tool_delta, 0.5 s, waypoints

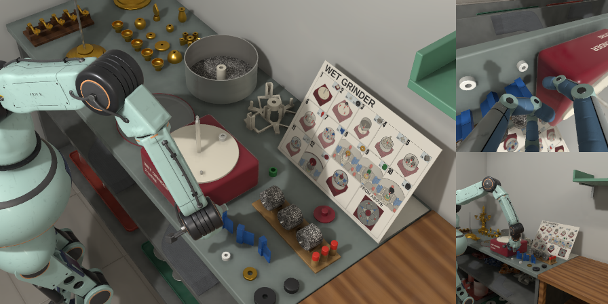R -58 1284 983, 0 80 60, 0 -60 80, 34, tips 0 23 113, 23 13 147, -23 14 147. Base. Camera 1365, 0 73 69, 100 0 0

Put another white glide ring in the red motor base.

R500500524500500500502t500505491i500500500m500500500
